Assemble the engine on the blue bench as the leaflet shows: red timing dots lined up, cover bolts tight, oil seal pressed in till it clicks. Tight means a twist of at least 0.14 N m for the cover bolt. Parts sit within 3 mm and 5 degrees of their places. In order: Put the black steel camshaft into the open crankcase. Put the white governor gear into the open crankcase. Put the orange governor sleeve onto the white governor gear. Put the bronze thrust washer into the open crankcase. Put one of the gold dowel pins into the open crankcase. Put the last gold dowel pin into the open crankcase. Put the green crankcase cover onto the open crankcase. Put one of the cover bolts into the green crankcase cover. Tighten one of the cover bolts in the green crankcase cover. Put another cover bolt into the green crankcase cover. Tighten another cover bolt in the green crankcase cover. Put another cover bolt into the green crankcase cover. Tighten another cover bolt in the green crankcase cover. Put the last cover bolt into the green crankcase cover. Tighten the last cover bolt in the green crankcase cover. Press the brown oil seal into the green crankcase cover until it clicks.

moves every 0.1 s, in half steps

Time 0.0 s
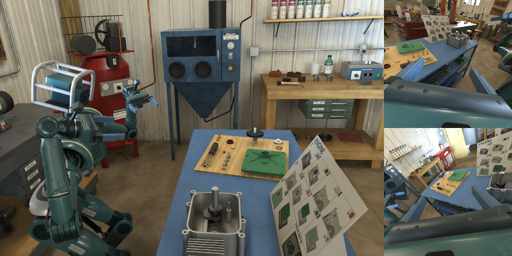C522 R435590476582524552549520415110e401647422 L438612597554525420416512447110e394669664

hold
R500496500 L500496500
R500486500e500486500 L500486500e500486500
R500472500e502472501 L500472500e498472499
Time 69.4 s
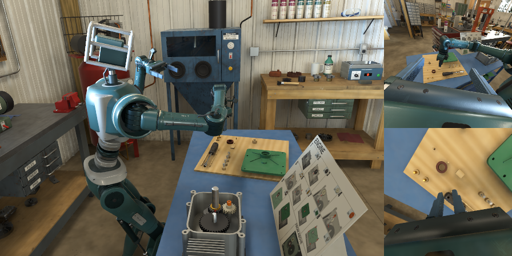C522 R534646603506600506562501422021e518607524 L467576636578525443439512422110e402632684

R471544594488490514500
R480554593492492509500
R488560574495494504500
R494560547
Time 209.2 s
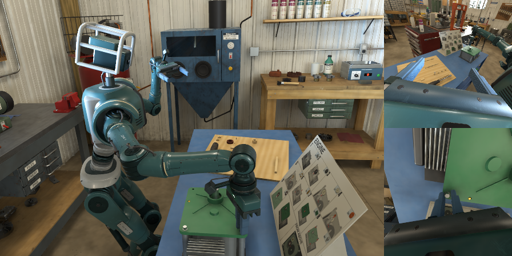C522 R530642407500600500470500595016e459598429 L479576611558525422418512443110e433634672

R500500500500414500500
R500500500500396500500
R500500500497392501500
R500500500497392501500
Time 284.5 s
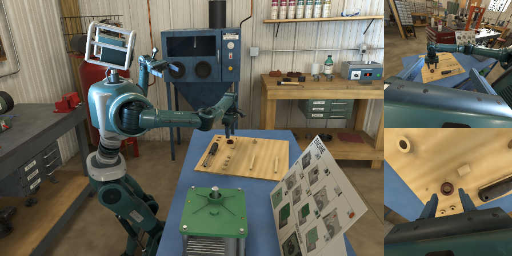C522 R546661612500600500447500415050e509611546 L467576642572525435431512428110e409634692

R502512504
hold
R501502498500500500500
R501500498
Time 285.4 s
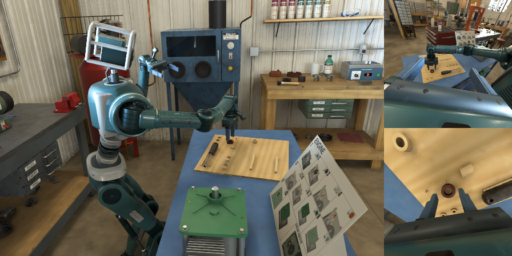C522 R546665613500600500447501415050e509612547 L467576641572525435431512428110e409634692

R498528499
R499524502
hold
R500504500
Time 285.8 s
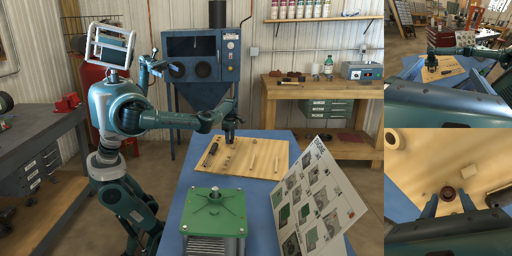C522 R546669613500600500447501415050e508614547 L467576641572525435431512428110e409634692

hold
R500500500500500500460
R500500500500500500460
R500500500500500500460
R500500500500500500462
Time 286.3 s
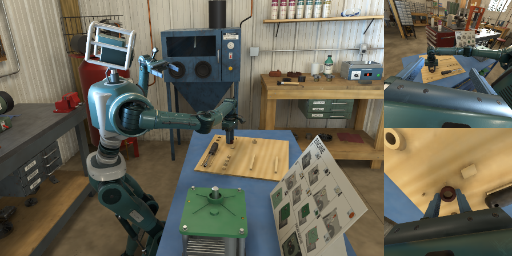C522 R546669613500600500447501415037e508614547 L467576641572525435431512428110e409634692

hold
hold
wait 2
R500480500
R499458497
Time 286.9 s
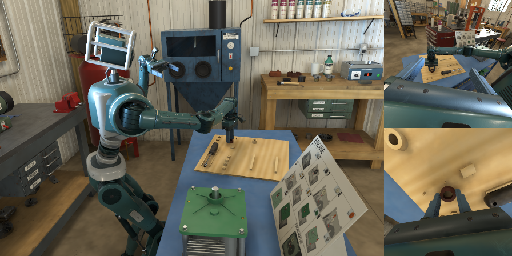C522 R546666613501600501447501415036e509613547 L467576641572525435431511428110e409634692

R499434487
R499422473502500497500
R503424446506500492500
R510436422509498487500
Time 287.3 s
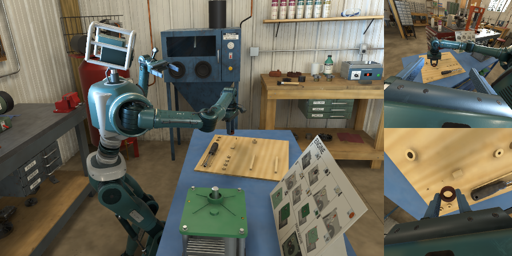C522 R546650604506600503448506415036e512608537 L467576642572525435431512428110e409634692

R516448407511498484500
R521456403512498479500
R527464402512498476500
R529468401510498475500
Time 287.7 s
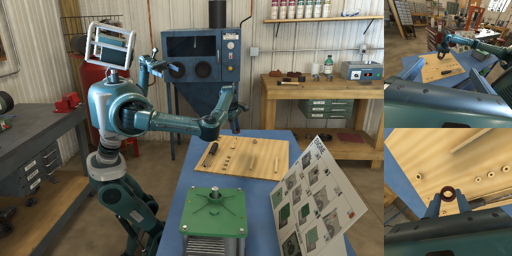C522 R551641584522597513451522415036e513607512 L467576641572525435431512428110e409634692

R531468400504498476500
R527470397502498477500
R524474395498500482500
R521476393494500488500
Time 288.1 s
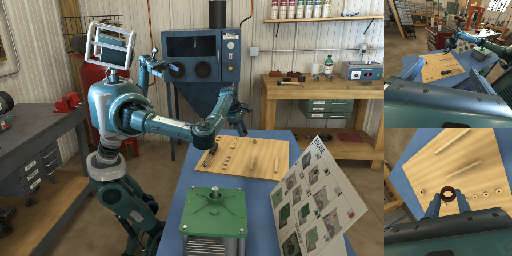C522 R557635561536592514456530415036e507606490 L467576641572525435431512428110e409634692

R515478394490500493500
R506480392488500496500
R499482390487500498500
R494482389486500500500
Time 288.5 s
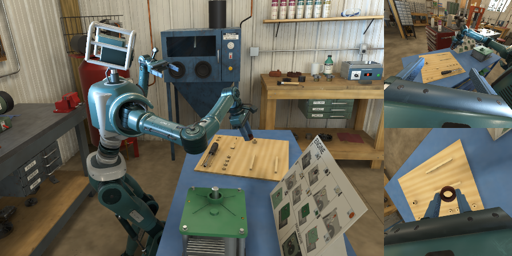C522 R558631538539592506457524413036e499602476 L467576641572525435431512428110e409634692

R486484390486500500500
R477484392487500501500
R469486393487500501500
R464488395486500503500
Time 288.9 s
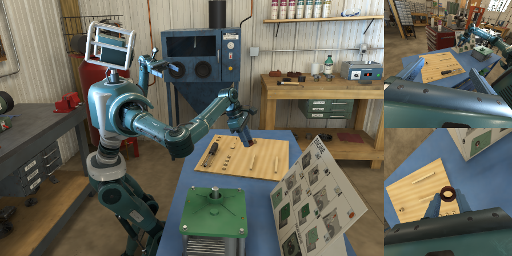C522 R553628515538592497458515411036e487599463 L467576641572525435431512428110e409634692

R457490397487500505500
R453490399489500509500
R449492401491500513500
R445492404494500520500
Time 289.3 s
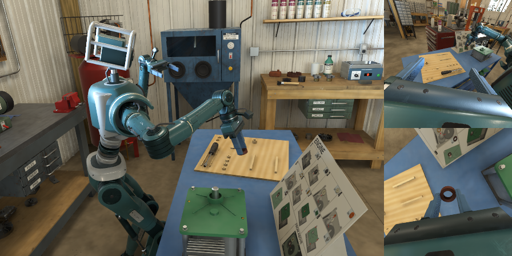C522 R542626493531594490457505410036e472594452 L467576641572525435431512428110e409634692

R441494406498500523500
R438496406502498526500e434486476
R438498406505498525500e438490481
R439498409507498525500
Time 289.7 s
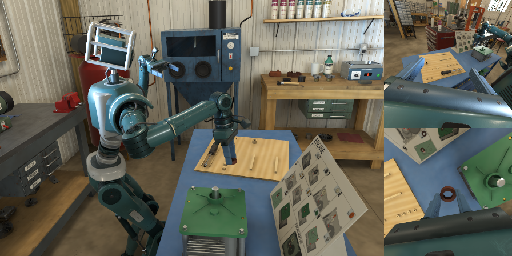C522 R529625473514599493458499409036e457591447 L467576641572525435431512428110e409634692

R440498407508498523500
R443500407509498518500
R448502406507500515500
R454508408504500508500e452496496
